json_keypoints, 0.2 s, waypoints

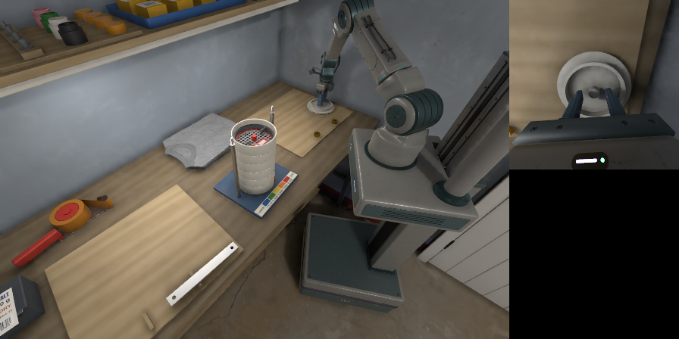R 274 -536 45, 0 1 -100, -43 -90 -1, 42. Base. Camera 368 668 736, 17 -67 -73, -98 -21 -3
{"arm": {"points": [274.1, -537.7, 165.3, 287.2, -508.2, 45.7, 260.8, -564.1, 45.0]}, "base": [0.0, 0.0, 0.000]}

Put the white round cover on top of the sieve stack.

{"arm": {"points": [274.0, -537.6, 157.2, 287.2, -508.3, 37.5, 260.8, -564.2, 36.9]}, "base": [0.2, 0.0, 0.000]}
